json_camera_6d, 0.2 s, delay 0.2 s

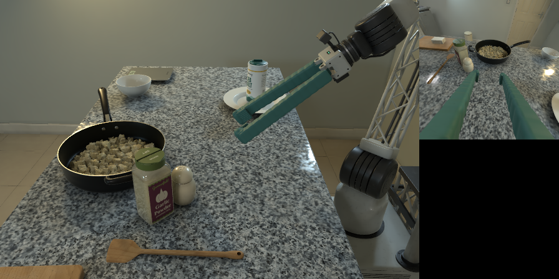R 95 -43 974, -77 54 33, 2 -50 86, 87. Camera 608, 0 -86 -51
{"arm": {"position": [0.095, -0.043, 0.974], "rotation": [-0.634, -0.675, -0.377, 0.020, -0.501, 0.865], "gripper": 0.087}}

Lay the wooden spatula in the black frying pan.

{"arm": {"position": [0.056, 0.011, 0.892], "rotation": [-0.562, -0.678, -0.474, -0.136, -0.489, 0.861], "gripper": 0.068}}
